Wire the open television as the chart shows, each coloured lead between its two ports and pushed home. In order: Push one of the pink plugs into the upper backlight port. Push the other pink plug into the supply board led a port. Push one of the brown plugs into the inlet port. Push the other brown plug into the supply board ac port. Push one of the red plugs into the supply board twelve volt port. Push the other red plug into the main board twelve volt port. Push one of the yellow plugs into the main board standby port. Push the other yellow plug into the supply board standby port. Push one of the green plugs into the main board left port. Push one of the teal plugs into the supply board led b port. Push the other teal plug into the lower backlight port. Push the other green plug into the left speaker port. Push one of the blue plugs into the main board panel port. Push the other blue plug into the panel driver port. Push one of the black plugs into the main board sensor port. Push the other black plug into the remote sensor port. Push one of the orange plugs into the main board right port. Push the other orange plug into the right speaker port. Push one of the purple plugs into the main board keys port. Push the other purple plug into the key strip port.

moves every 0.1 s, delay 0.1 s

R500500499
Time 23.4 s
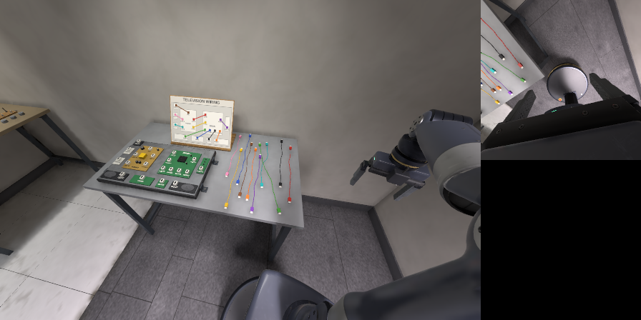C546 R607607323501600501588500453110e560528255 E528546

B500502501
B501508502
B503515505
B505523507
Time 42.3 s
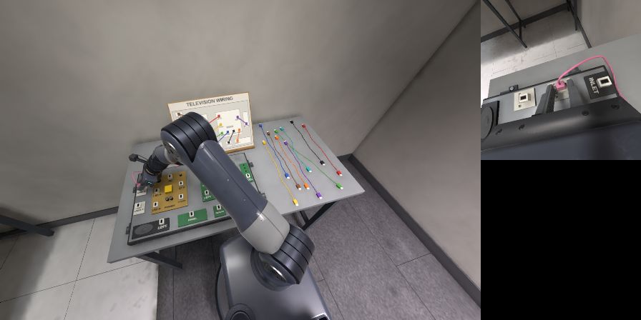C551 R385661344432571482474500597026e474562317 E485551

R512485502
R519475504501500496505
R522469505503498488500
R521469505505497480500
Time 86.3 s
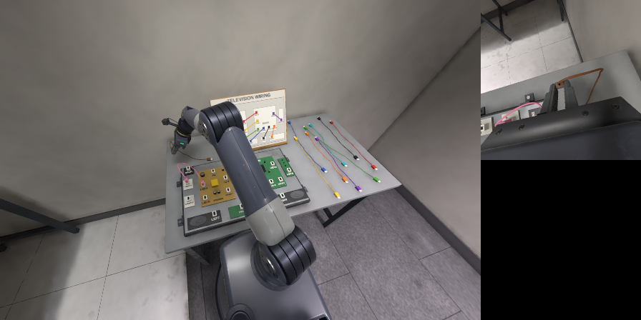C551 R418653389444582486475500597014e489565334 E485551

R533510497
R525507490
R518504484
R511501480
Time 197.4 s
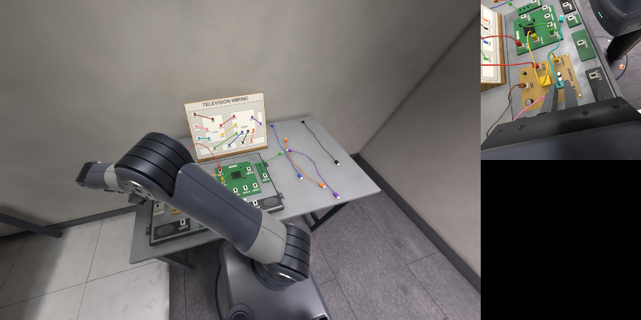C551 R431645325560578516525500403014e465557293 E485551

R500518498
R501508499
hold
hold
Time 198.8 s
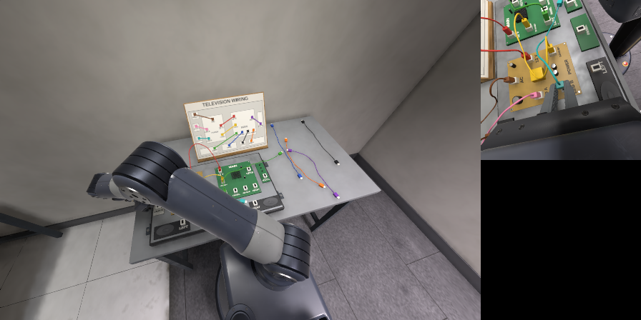C551 R430656324560579516526500403014e461561293 E485551

R500508497
R500508498
R501506499
R501507499
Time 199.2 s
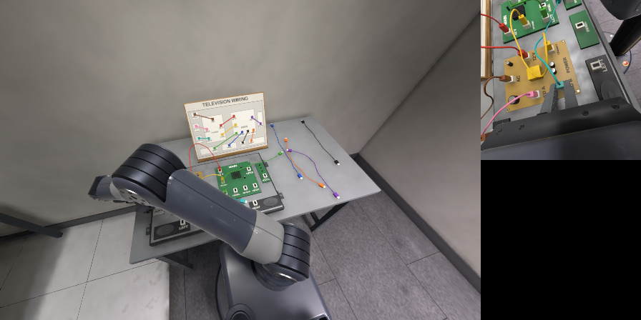C551 R430658323560578516526500403014e460563293 E485551

R501508500
R501508500
hold
hold
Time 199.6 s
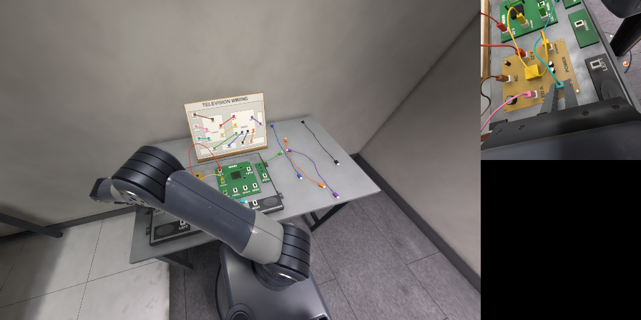C551 R429660323561578516525500403014e459564294 E485551

hold
R502508501
R503512501
R503514501
R504512501
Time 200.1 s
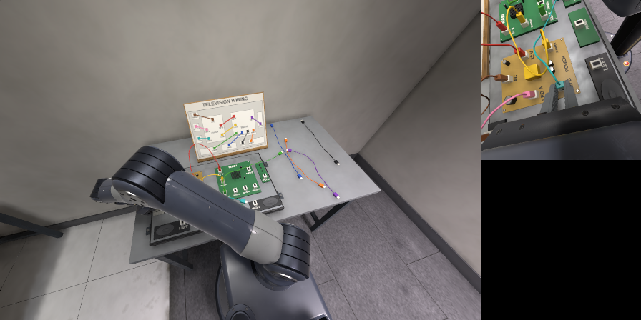C551 R429661323560578516525500403014e458565294 E485551

R504512501
R504511501
R502506501
R501500500
R501499500
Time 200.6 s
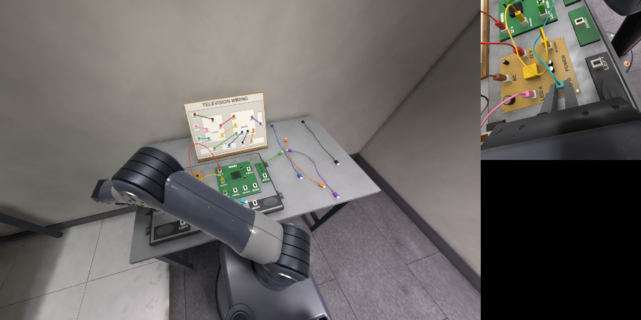C551 R430661323561578516525500403014e458565294 E485551

hold
hold
R500499500500500500512
hold
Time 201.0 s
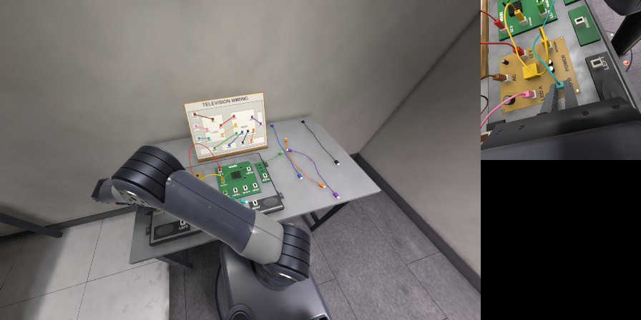C551 R430661323560579516525500403016e459564293 E485551

R501499500
hold
R498493499
R491483497
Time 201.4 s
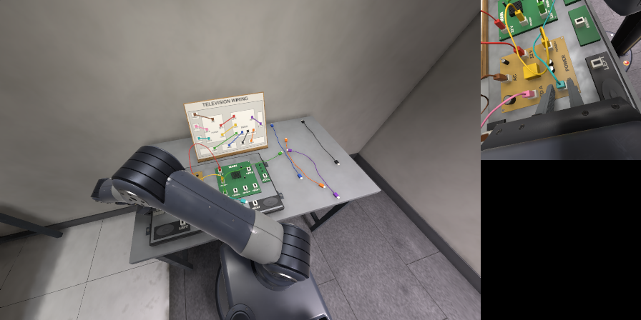C551 R430661323560578516525500403026e459564293 E485551

R487468496499496502505
R488451496498490505500
R493445496497484508500
R500450497495478511500
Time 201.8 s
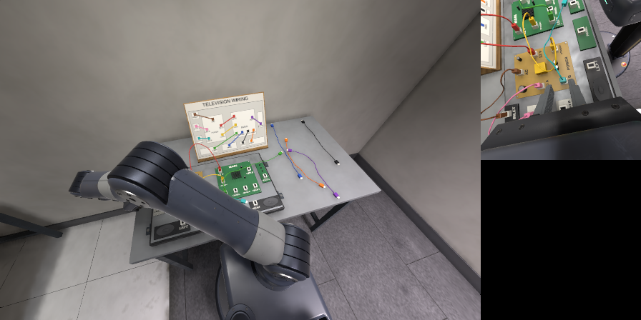C551 R424644321554582520535500406031e463558290 E485551

R506458499493475512500
R509462500492475511500
R512464501491475510500
R517466501490474510500
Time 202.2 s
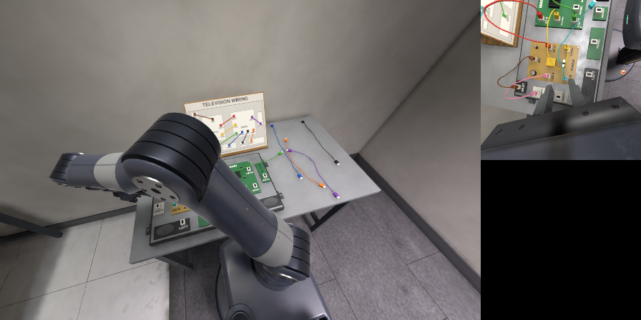C551 R426626321530592527568500426031e481540285 E485551

R522471500489474508500
R527475500488474507500
R531480501488474506500
R534485501487475505500
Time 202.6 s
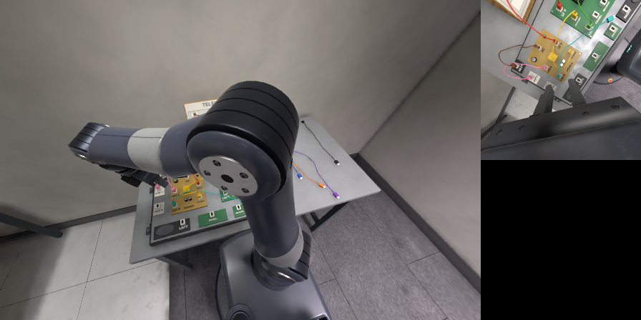C551 R437614321508598518591500459031e503529281 E485551

R536490501486474503500
R537494501486474502500
R538497501486474501500
R538499501486474500500
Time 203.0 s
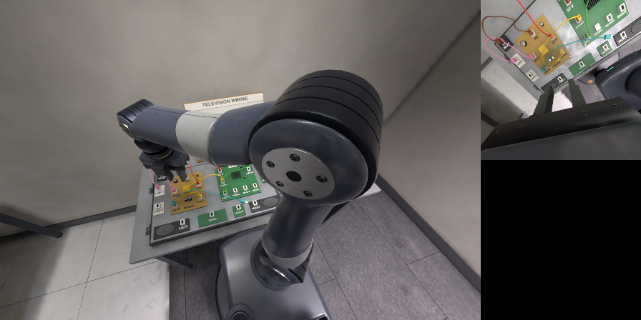C551 R452610322500600499600500497031e518525278 E485551

R538500501487474498500
R538500501487473496500
R538501501487473495500
R539503501487474494500
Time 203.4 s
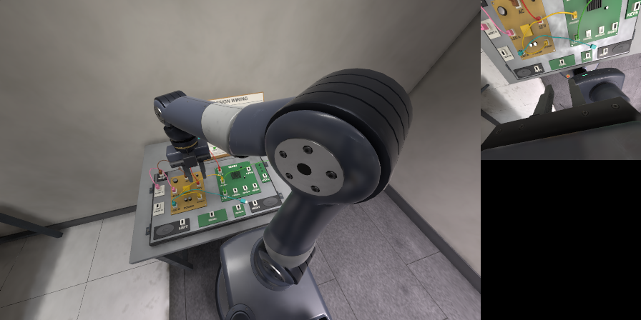C551 R469610322507598481593500536031e522525278 E485551

R538506501488474493500
R537511501489473492500
R533516501491474490500
R531521501491474489500
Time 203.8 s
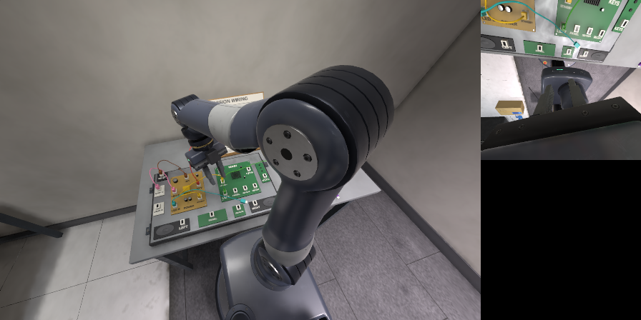C551 R485614322528592471572501570031e521525282 E485551

R526526501492474489500
R522530501493474488500
R517532501495474488500
R514534501496473487500
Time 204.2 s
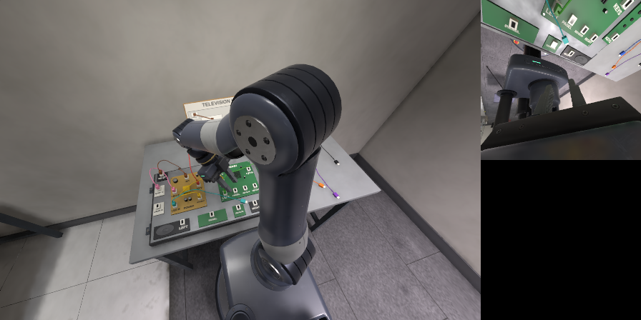C551 R496626323554581477539500592031e513528288 E485551

R511538501497474487500
R509545503498475487500
R503547507499479490500
R494542511500487494500
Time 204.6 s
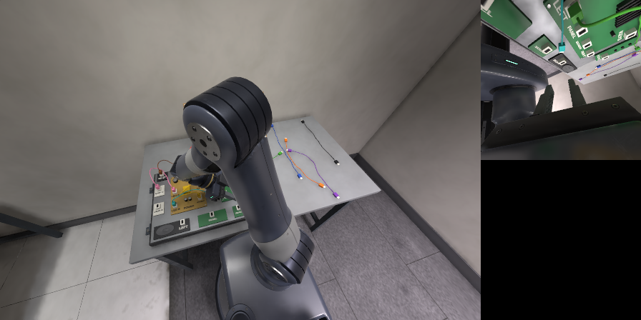C551 R500645324574567499501500600031e498534296 E485551

R489531512501494497500
R489516509
R493505505500499501500
hold
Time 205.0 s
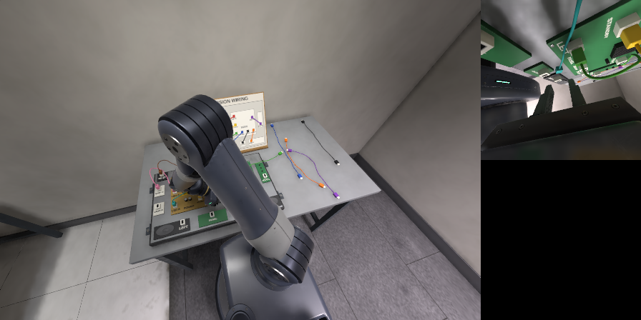C551 R495656328577564506493500600031e484544302 E485551

hold
hold
R507500500500510501493
R512501500500520502500
R514502500501525502500
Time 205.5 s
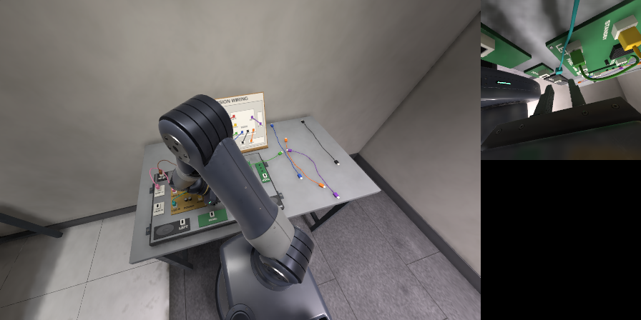C551 R496656329576565502498500600026e484544304 E485551

R513503499501527502500
R512504499500529502500
R511505499501529502500
R509507500501529502500
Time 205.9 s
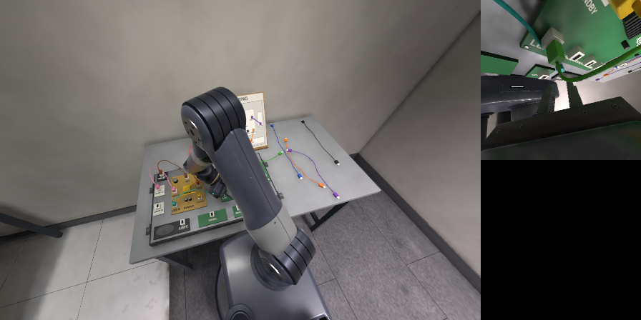C551 R501658328569567472538500593024e490546314 E485551

R507509499501527502500
R505513499501523501500
R503516499501517501500
R501516500501509500500
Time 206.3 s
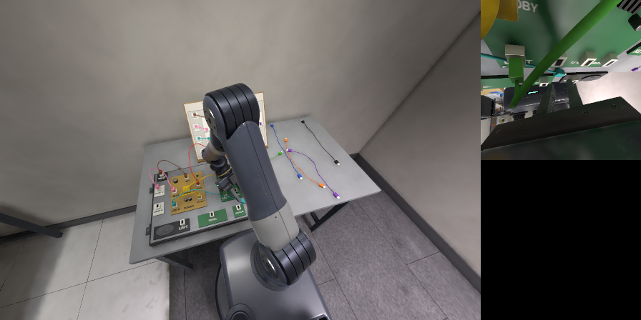C551 R504662328551569448571500570024e497549323 E485551

R501513500500502500475
R501507499
hold
R501500499
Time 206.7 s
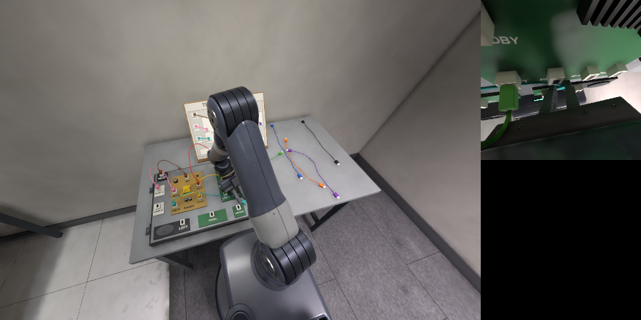C551 R504667328546569445577500564015e497552327 E485551

hold
hold
R500500499500500500515
hold
R501500500
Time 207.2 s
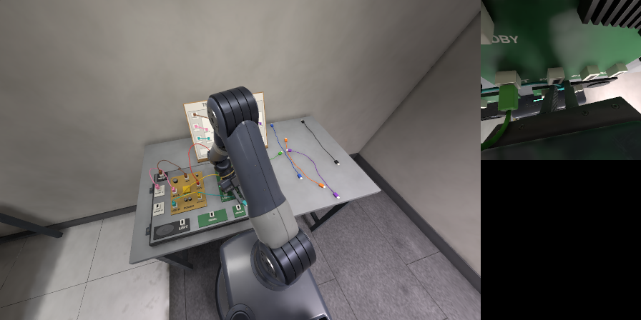C551 R504668328546569445576500564020e497552327 E485551

hold
hold
hold
R498490501500501500503
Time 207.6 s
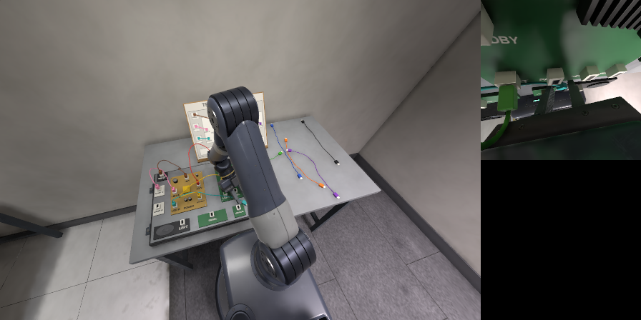C551 R504668328546569445576500565029e497552327 E485551

R496481504
R488474513
R483473520
R486480517
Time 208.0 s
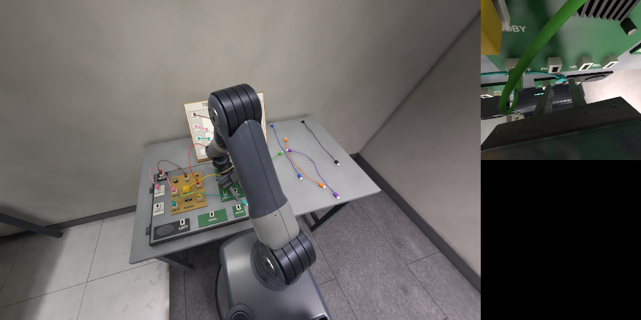C551 R502661331546570445577500564032e498549324 E485551

R493490509
hold
R501499500
hold
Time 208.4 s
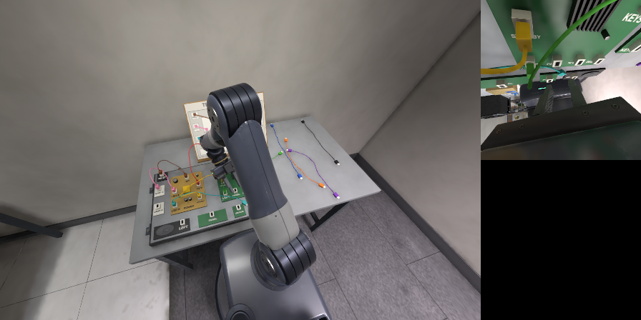C551 R497655336546569445577500564032e498549324 E485551

R501500500
R502500498500501500493
R511501488500507500500
R520504478501514500500
R521511476501518500500
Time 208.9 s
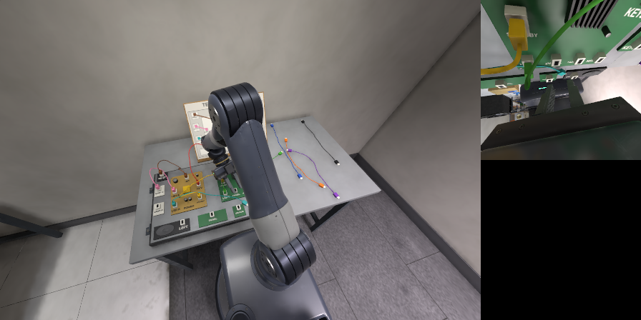C551 R499655334543569442580500560025e500548324 E485551

R517517480500519500500
R511520488500513500500
R505519495500506500500
R500516499500502500500
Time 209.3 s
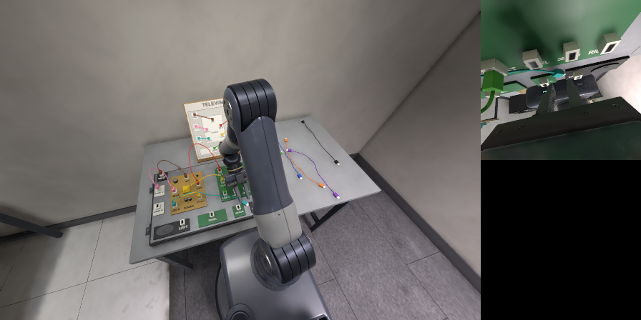C551 R506662326528570434592500539025e506548327 E485551

R500512500500501500475
R501506500
hold
hold
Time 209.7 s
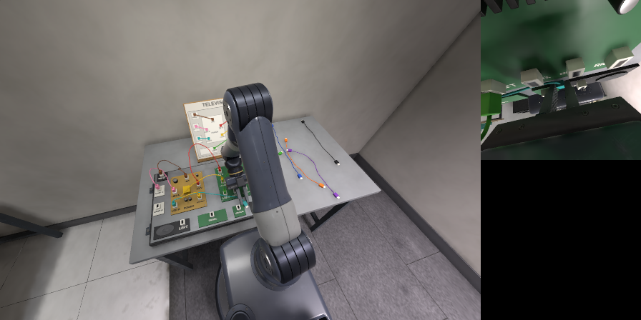C551 R506667326527569433593500537015e506552330 E485551

hold
hold
R500487499501499500500
R498472499
R495456499504496502500
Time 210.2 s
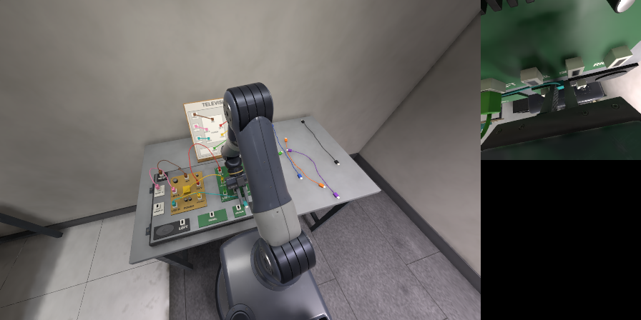C551 R506665326527569433593500537015e506550329 E485551

R491444500507493503500
R488441499511488505500
R486441499514484508500
R483443498515482511500
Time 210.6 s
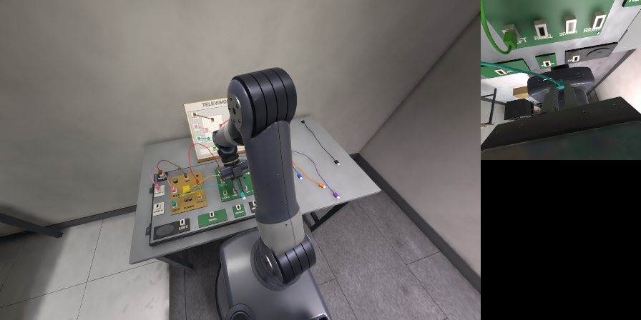C551 R502643326530578445588500547015e511535308 E485551

R478445499515481512500
R467451499515480514500
R456460499515480515500
R447474498513480516500
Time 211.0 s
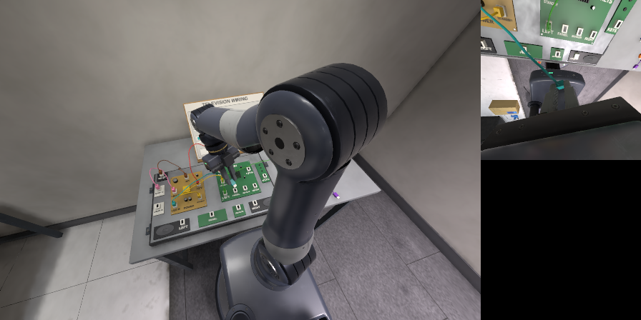C551 R491619326526593474571500571014e522525282 E485551

R441486498512480518500
R437494498511480520500
R437499498509480520500
R436501498508480521500
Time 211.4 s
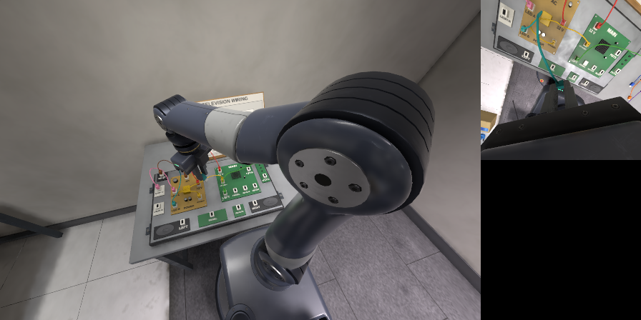C551 R466611325505600498546500589014e525525276 E485551

R436503498506480522500
R437508498505480522500
R440515498503480522500
R447526498501480522500
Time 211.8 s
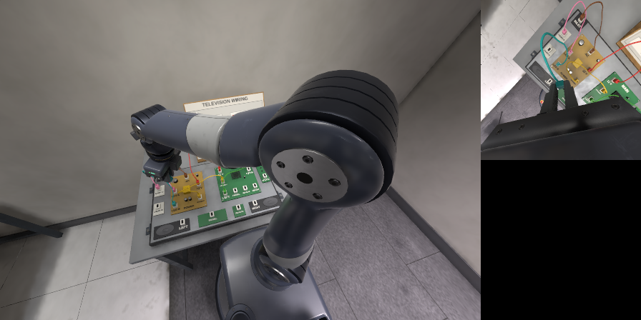C551 R438612324474596505517500599014e519525278 E485551

R458536499500482521500
R472540500499485518500
R484539501498488515500
R490541501498489513500
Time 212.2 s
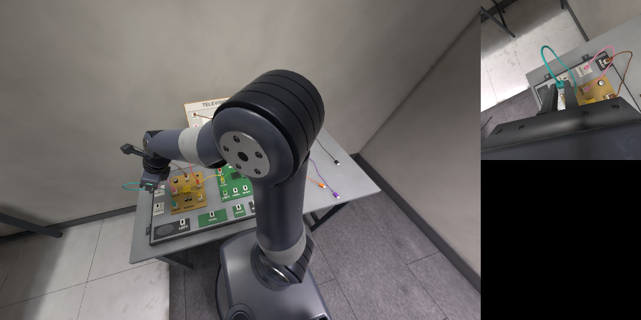C551 R419626322447585494489500599014e508529286 E485551

R491545501498491511500
R492547501499494508500
R494544500500496504500
R497532500500498502500
